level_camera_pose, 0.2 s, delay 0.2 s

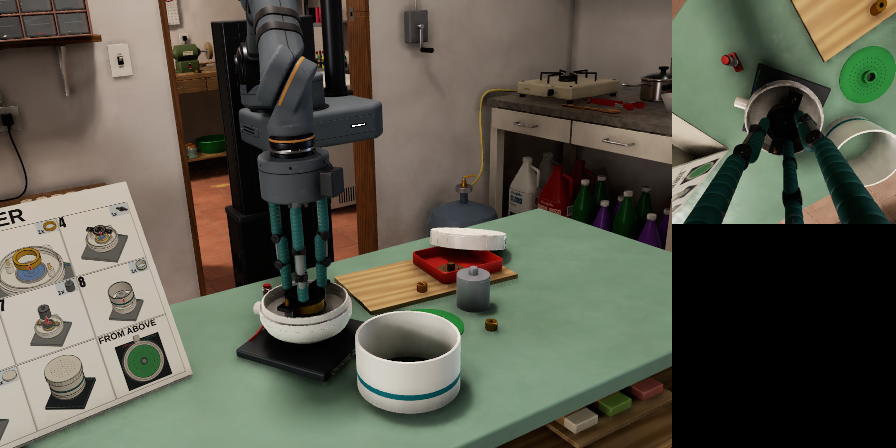R -71 394 860, 0 100 0, 86 0 51, 45. Camera 499, -2 33 94, 100 6 0
R482599465500600500586500551045

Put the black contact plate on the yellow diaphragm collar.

R482599465500600500586500551034
